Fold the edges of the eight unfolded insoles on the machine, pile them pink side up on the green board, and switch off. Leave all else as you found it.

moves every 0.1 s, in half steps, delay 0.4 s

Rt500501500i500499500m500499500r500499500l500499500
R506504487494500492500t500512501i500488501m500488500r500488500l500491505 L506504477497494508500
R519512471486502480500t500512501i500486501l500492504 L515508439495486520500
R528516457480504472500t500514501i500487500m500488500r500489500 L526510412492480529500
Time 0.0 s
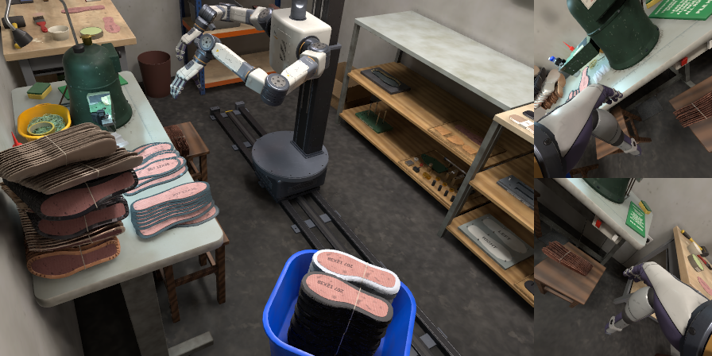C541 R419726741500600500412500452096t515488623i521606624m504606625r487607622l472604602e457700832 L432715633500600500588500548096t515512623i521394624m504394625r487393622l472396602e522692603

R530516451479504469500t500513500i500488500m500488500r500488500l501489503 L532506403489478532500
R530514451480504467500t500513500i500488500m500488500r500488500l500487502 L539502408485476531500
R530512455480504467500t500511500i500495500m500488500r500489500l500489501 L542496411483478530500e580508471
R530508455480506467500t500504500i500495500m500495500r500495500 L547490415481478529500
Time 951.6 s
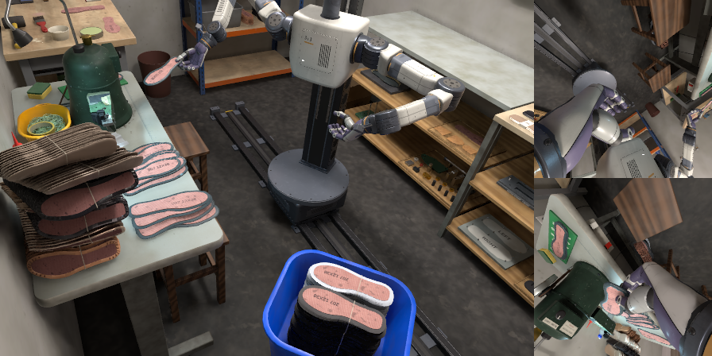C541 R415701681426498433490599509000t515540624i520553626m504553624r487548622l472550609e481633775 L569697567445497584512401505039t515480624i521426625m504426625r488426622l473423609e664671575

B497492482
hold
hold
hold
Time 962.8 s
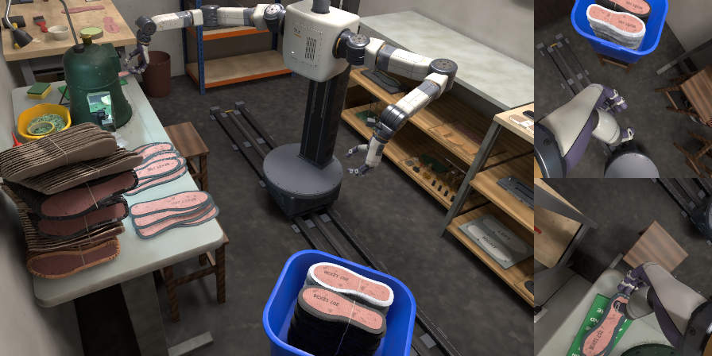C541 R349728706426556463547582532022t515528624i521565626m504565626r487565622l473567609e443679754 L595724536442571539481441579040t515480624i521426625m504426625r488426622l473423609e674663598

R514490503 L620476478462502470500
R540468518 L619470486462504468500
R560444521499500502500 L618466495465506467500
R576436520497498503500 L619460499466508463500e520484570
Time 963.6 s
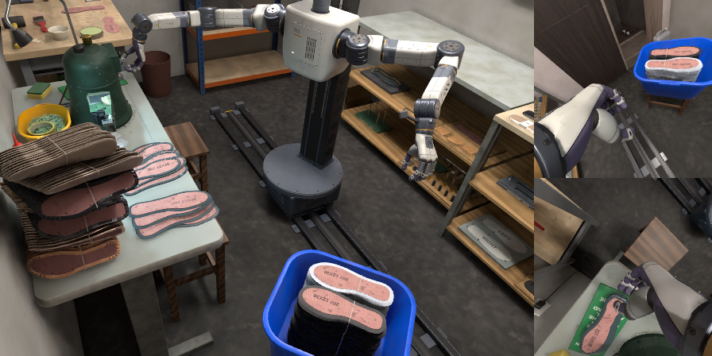C541 R349722703425556464546583532022t515528624i521565626m504565626r487565622l473567609e442678752 L643718522475596492471500596040t515480624i521426625m504426625r488426622l473423609e686655623

R619474512482492515500 L528488505
R619474510481490517500
R611476509482490515500
R573486509
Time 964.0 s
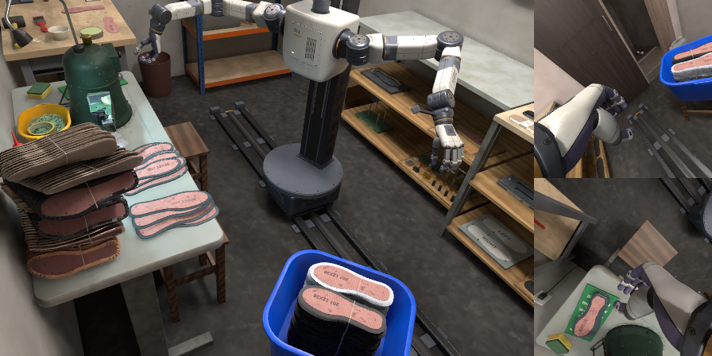C541 R368712706423548458539588528022t515528624i521565626m504565626r487565622l473567609e452668773 L667709524501596473482527595040t515480624i521426625m504426625r488426622l473423609e689651637

R530494504495496502500
R503502499
hold
R500500500
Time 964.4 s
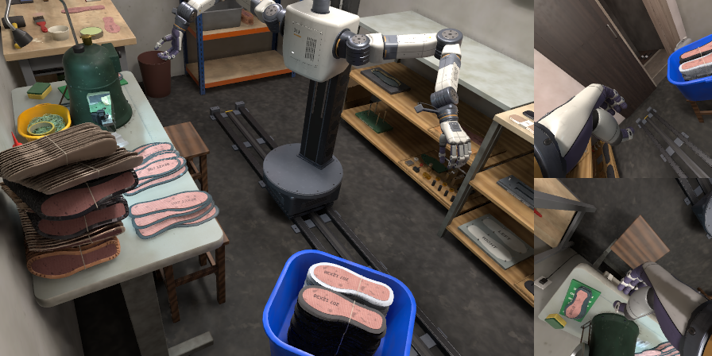C541 R393705708420532448526595518022t515528624i521565626m504565626r487565622l473567609e472650791 L671708524505595469484531594040t515480624i521426625m504426625r488426622l473423609e689651639

hold
hold
hold
hold
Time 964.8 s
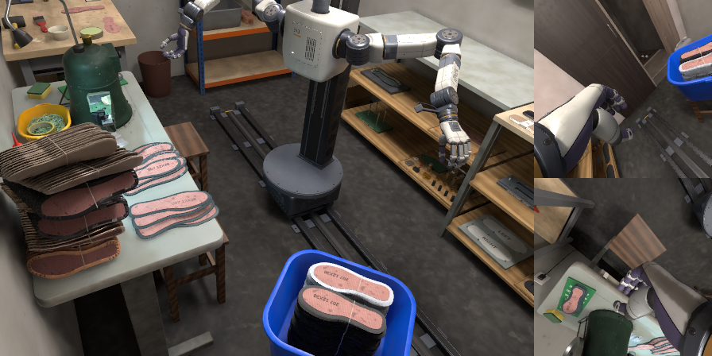C541 R394705708421531447526595517022t515528624i521565626m504565626r487565622l473567609e472649791 L670708524505595469484531594040t515480624i521426625m504426625r488426622l473423609e689651639

hold
hold
hold
hold
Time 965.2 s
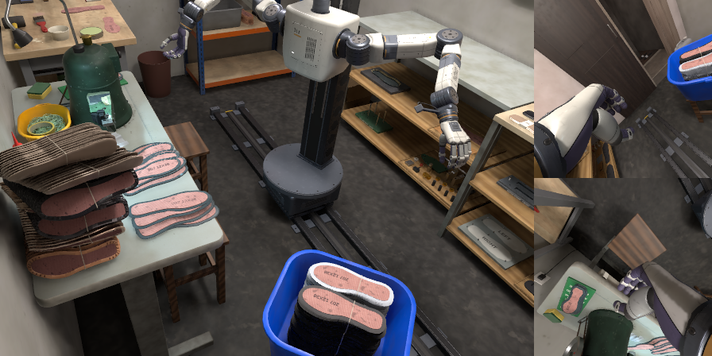C541 R394705708421531447526595517022t515528624i521565626m504565626r487565622l473567609e472649791 L670708524505595469484531594040t515480624i521426625m504426625r488426622l473423609e689651639

hold
hold
hold
hold
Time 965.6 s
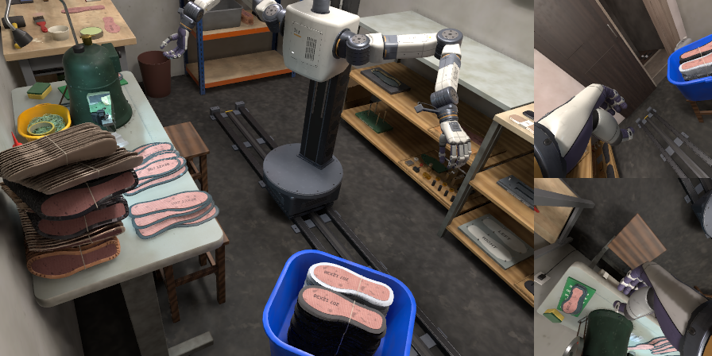C541 R394705708421531447526595517022t515528624i521565626m504565626r487565622l473567609e472649791 L670708524505595469484531594040t515480624i521426625m504426625r488426622l473423609e689651639

hold
hold
hold
hold
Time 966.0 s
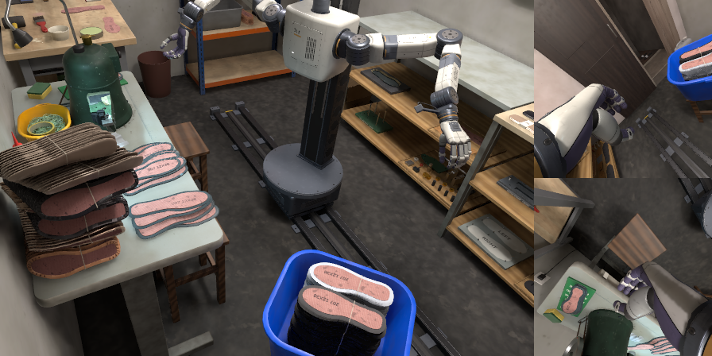C541 R394705708421531447526595517022t515528624i521565626m504565626r487565622l473567609e472649791 L670708524505595469484531594040t515480624i521426625m504426625r488426622l473423609e689651639

B500501497
B501504491
B503507482
B504510474
